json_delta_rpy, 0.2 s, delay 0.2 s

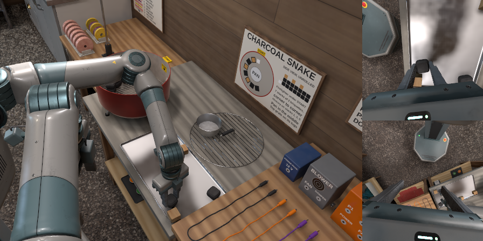R 381 -80 441, 0 0 -100, 0 100 0, 128. L 573 152 30, 0 0 -100, 74 67 0, 43. Base. Camera 578 -454 1034, 3 72 -70, 100 -1 3

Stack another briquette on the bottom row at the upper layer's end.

{"right": {"position": {"x": -0.4, "y": -0.2, "z": 0.2}}, "left": {"position": {"x": -6.7, "y": 12.2, "z": 39.2}, "rotation": {"roll": -0.1, "pitch": 0.2, "yaw": 0.0}, "grip": 0.27}, "base": {"forward": -0.3, "left": -0.1, "turn_left": 0.0}}
